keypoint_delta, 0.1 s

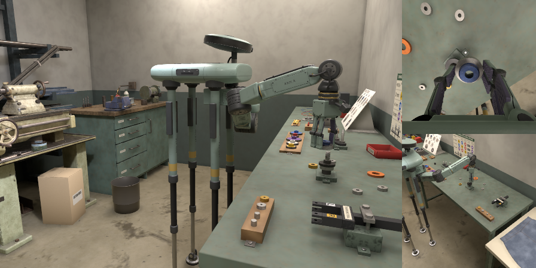R 427 235 1000, 0 100 0, -91 0 -41, 57. Base. Camera 1241, 0 20 98, 100 0 0

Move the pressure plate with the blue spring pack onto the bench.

R475511470491500494509500502
